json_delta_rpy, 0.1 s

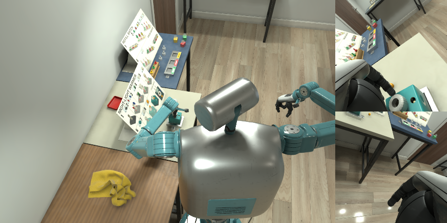R 390 -376 191, -21 -6 -98, 81 56 -21, 25, tips 15 19 124, 15 75 126, 6 43 74. L 505 205 88, 0 -1 -100, -100 1 0, 20, tips 15 -22 125, 16 -71 126, 7 -43 74. Base. Camera -577 187 1419, 64 3 -77, -1 -100 -6

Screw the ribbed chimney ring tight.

{"right": {"grip": 0.25}, "left": {"position": {"x": 0.0, "y": 0.4, "z": 0.2}, "rotation": {"roll": -0.1, "pitch": 0.1, "yaw": 10.9}}}
